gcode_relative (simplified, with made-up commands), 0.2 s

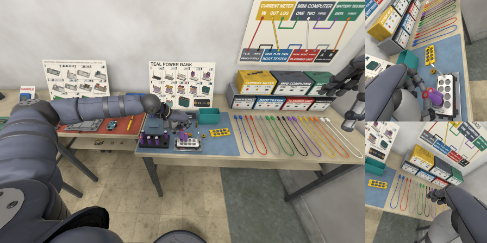R 444 -192 440, 0 0 -100, 100 0 0, 96, tips 15 -12 123, 21 106 124, 4 106 125, -13 107 122, -28 104 102. L 522 180 121, 1 -4 -100, -74 67 -3, 6, tips 18 -32 106, 18 -60 108, 7 -45 63, -11 -42 56, -22 -42 51. Base. Camera 126 28 620, 66 24 -71, 34 -94 0

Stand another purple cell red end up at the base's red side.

T2 G91 G1 X0.1 Y-0.3 Z-19.7 A0.0 B0.0 C0.0 S0.0
